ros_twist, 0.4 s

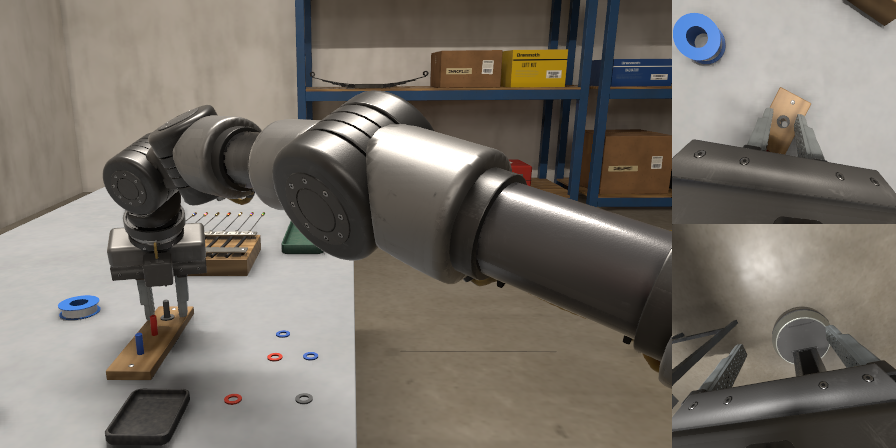R 452 67 984, 0 0 -100, 0 -100 0, 110. L 576 800 877, 36 10 -93, 26 -97 0, 31. Camera -122 555 1175, 97 3 -26, 2 -100 -1

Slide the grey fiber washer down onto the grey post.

right_twist: {linear: {x: 0.000, y: 0.000, z: 0.000}, angular: {x: 0.00, y: 0.00, z: 0.00}}
right_gripper: {position: 0.110}
left_twist: {linear: {x: -0.018, y: -0.037, z: 0.093}, angular: {x: 0.00, y: 0.00, z: 0.00}}
left_gripper: {position: 0.031}
